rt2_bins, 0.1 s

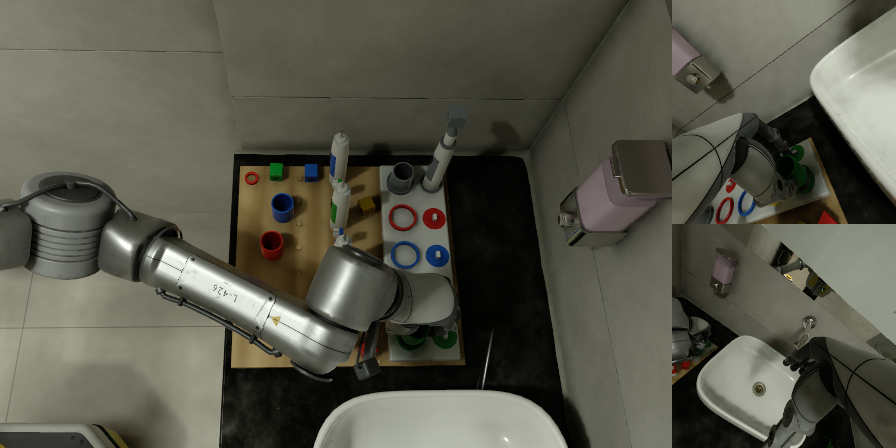R 619 61 388, 0 0 -100, 100 0 0, 104, tips 9 -10 133, 25 112 135, 7 113 135, -11 113 131. L 775 338 84, -1 0 -100, -98 -19 1, 27, tips 15 -28 134, 26 -72 136, 7 -70 135, -11 -46 61. Camera 622 135 926, 4 39 -92, 100 0 5

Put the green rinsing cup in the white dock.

0 128 128 128 128 128 128 0 128 128 128 128 128 128 128 128 128 128 128 128 128 128 127 128 128 128 225 128 128 128 128 128 128 128 128 128 128 128 128
